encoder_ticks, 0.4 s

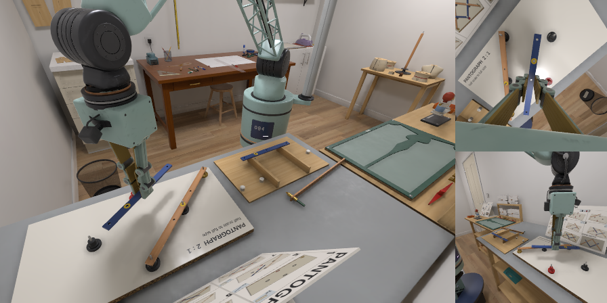R joints 15 45 79 0 57 -8, 895 -237 118, -2 1 -100, -14 -99 -1, 17. Torso joints 37. Base. Camera 1213 64 512, -79 -19 -58, -26 96 3
2224,2565,2952,2052,2692,1961,17,37,0,0,2048

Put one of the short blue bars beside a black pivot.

2248,2638,2810,2046,2745,1866,0,37,0,0,2048
